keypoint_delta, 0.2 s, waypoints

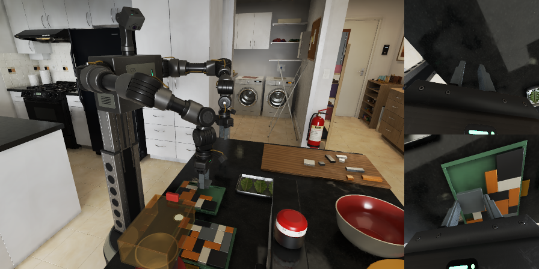R 8 530 808, 0 100 0, -31 0 -95, 51. L 124 484 1212, 0 100 0, 55 0 -84, 30. Base. Camera 1496, 0 36 93, 100 0 0

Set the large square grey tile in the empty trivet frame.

R499511501499500495502500503 L500500500 B500500500
